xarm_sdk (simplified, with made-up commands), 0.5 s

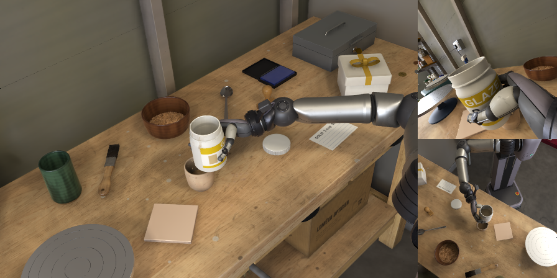R 451 -429 1024, 62 73 -29, 76 -64 2, 69, tips 13 -2 104, 17 80 106, 2 79 106, -11 79 102. Camera 419 375 1724, 2 -77 -64, -100 4 -9
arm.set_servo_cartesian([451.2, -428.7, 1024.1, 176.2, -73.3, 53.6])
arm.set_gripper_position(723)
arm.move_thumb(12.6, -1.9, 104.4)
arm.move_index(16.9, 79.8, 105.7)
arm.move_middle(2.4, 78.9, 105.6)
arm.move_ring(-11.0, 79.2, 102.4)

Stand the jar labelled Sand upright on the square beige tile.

arm.set_servo_cartesian([498.5, -380.5, 1015.2, 175.2, -76.9, 35.7])
arm.set_gripper_position(566)
arm.move_thumb(15.6, 47.0, 96.5)
arm.move_index(16.8, 53.3, 105.8)
arm.move_middle(3.2, 58.0, 102.6)
arm.move_ring(-10.7, 73.2, 102.5)
